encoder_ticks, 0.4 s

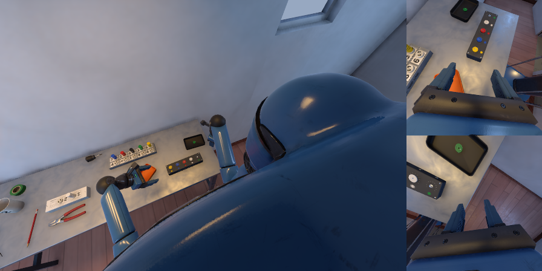R joints 27 -4 112 0 -102 129, 388 -371 913, 8 -4 -100, 40 -91 7, 45. L joints -6 1 95 43 -90 94, 445 28 912, 0 -68 -73, -100 5 -5, 82. Torso joints 776. Base. Camera 84 -43 1687, 41 -33 -85, -63 -78 0
2353,2001,3318,2049,884,3519,45,1985,2064,3126,2534,1018,3122,82,776,0,0,2048

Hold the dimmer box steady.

2226,2123,3111,2042,930,3625,42,1967,2155,2872,2624,1054,2965,82,776,0,0,2048
